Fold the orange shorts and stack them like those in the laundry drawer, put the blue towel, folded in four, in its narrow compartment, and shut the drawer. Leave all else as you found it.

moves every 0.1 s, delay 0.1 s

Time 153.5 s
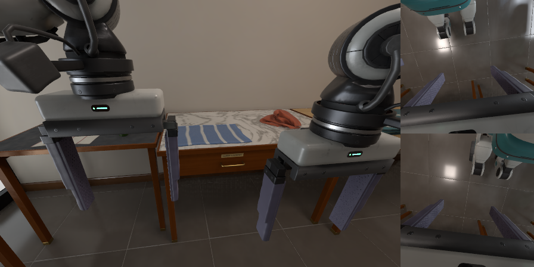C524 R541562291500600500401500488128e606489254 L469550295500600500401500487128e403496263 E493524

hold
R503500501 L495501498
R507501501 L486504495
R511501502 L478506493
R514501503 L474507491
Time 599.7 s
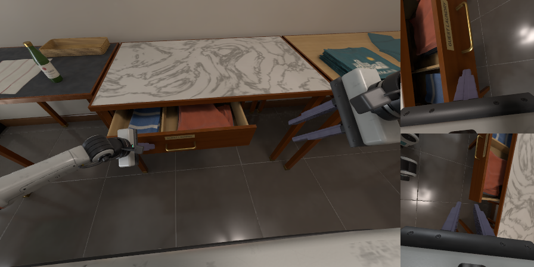C552 R561577314479590539491458590035e634531244 L444642345526579555508555417000e378570253 E495552

L496498530506500501500
L496498530506499501500
L496498530506499501500
L496498530505500501500
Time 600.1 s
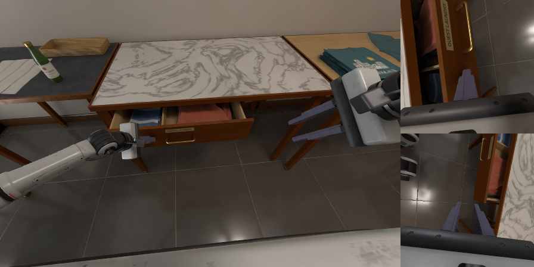C552 R561577314479590539491458590035e634531244 L443642355525576560508560420000e382572256 E495552

L496498530505500501500
L496498529506500501500
L496498529506500500500
L496498529506499500500
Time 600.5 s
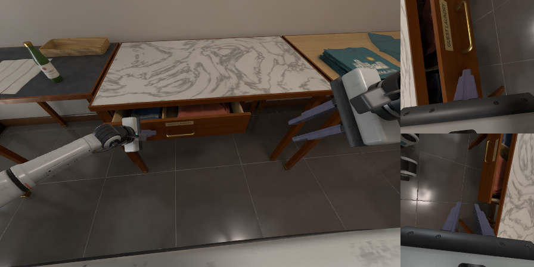C552 R561577314479590539491458590035e634531244 L442642365525573564508564424000e386573261 E495552

L496497529505499501500
L496497525504500501500
L497497522504500501500
L497497520
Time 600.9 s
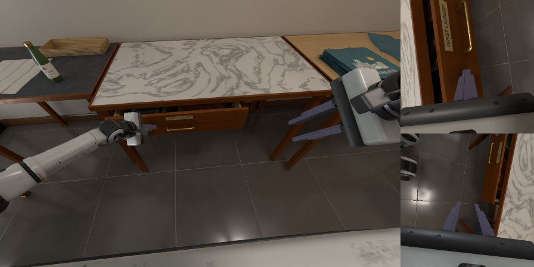C552 R561577314479590539491458590035e634531244 L441642374525570567507567426000e390573265 E495552

L497497520504499500500
L497497520
L497497519503500500500
L497497514503500501500
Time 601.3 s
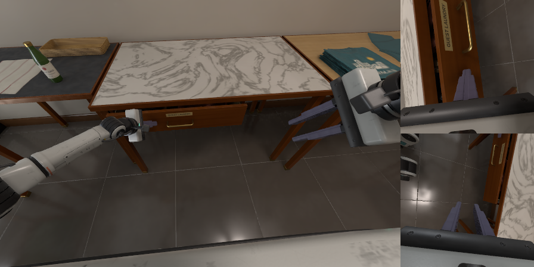C552 R561577314479590539491458590035e634531244 L440643380524569569508569428000e393573269 E495552

hold
hold
hold
L498497508
L498497510
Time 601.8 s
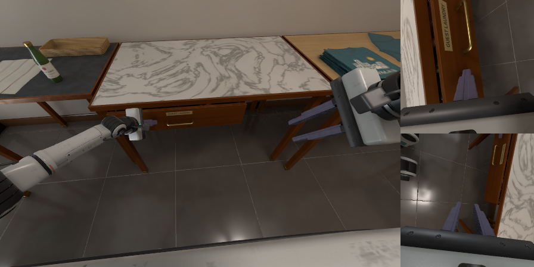C552 R561577314479590539491458590035e634531244 L440643381524568569507570429000e394573270 E495552

L498497511
L498497511
L498497511
L498497512
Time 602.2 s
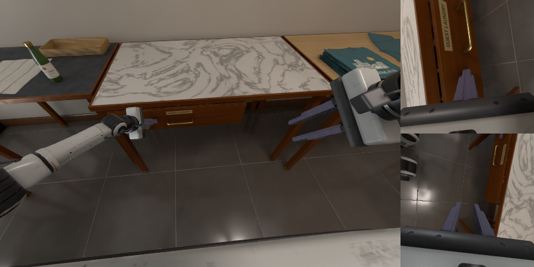C552 R561577314479590539491458590035e634531244 L440643383524568569507570429000e396573271 E495552

L498497512
L498497511
L498497511
L498497511
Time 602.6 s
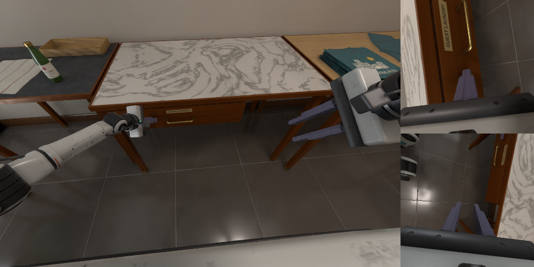C552 R561577314479590539491458590035e634531244 L440643385524568569507570429000e397572273 E495552

L498497511
L498497511
L498497511
L498497510
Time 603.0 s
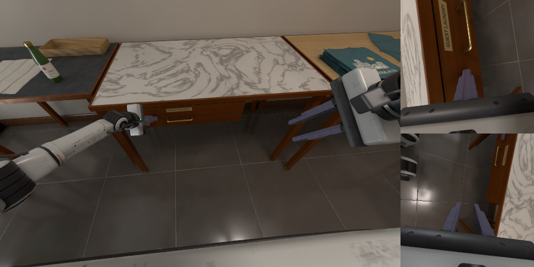C552 R561577314479590539491458590035e634531244 L440643388524568569507570429000e399572275 E495552

L498497509
L498497510
L498497512
L500501501500500500500
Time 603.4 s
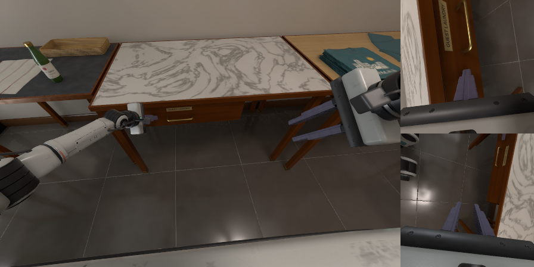C552 R561577314479589539491458590035e634531244 L440643389524568569507570428000e401571276 E495552

hold
hold
hold
hold
